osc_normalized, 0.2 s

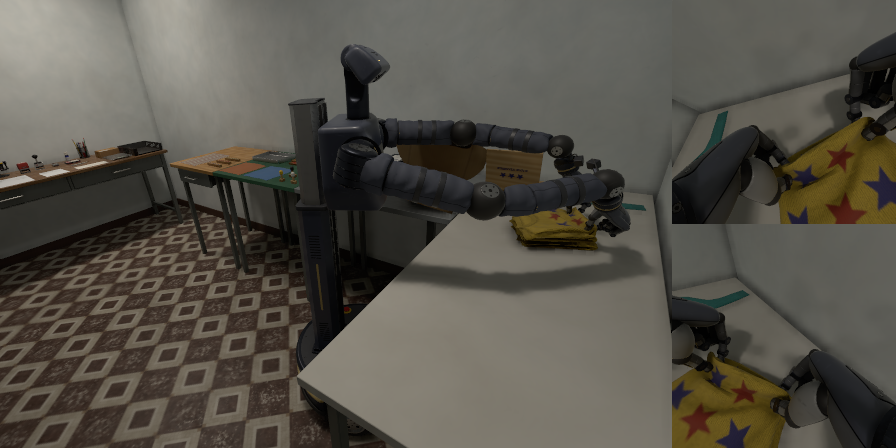R 745 -58 65, -21 46 -86, 98 11 -18, 0, tips 18 34 124, 17 54 125, 6 43 67, -10 42 59, -22 41 53. L 741 73 65, -18 -11 -98, -98 -2 19, 0, tips 11 -37 123, 17 -56 124, 6 -45 66, -10 -42 59, -22 -41 52. Base. Camera 210 -1091 561, -21 88 -42, 98 20 -8

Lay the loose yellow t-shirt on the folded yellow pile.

[0.015, 0.006, 0.008, 0.006, -0.024, 0.000, 0.45, -0.007, -0.072, 0.002, -0.006, 0.090, 0.001, 0.000, 0.004, 0.000, 0.000, 0.000, 0.029, -0.006, -0.001, 0.017, 0.019, -0.004, 0.008, -0.007, -0.040, 0.001, 0.45, 0.005, 0.073, 0.000, -0.003, -0.067, 0.000, 0.000, -0.001, 0.029, 0.000, 0.000, -0.009, 0.006, 0.008, 0.007, 0.000, 0.000, 0.000]
